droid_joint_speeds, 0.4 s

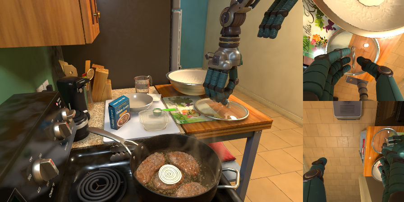R joints -24 46 8 74 -24 73 -50, 717 116 357, 0 0 -100, 0 100 0, 202, tips 0 -119 232, 37 116 235, 0 116 235, -37 116 235. L joints 3 45 -23 92 -4 39 94, 701 424 73, 0 -1 -100, 34 -94 1, 22, tips 0 27 231, 37 -23 234, 0 -24 234, -37 -23 234. Torso joints 235. Camera -52 921 421, 90 -18 -40, -20 -98 -2

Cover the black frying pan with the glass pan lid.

[0.00, 0.00, 0.00, 0.00, 0.00, 0.00, 0.00, 0.00, 0.000, 0.000, 0.000, 0.000, 0.000, 0.000, 0.000, 0.000, 0.000, 0.000, 0.000, 0.000, 0.00, 0.00, 0.00, 0.00, 0.00, 0.00, 0.00, 0.95, 0.000, -0.012, 0.000, 0.000, 0.016, 0.000, 0.000, 0.013, 0.000, 0.000, 0.016, 0.000, 0.000]
